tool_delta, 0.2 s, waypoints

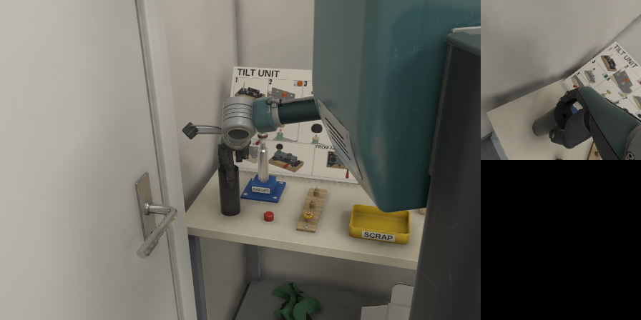R -51 565 1021, -1 100 3, -16 -3 99, 43, tips 15 17 125, 24 75 125, 6 75 125, -10 42 56, -22 41 51. Base. Camera 666, -2 46 89, 100 4 0

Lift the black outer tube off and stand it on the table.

R499500502500500500502t500500500i500502500m500502500r500499500l501500501 B500500500
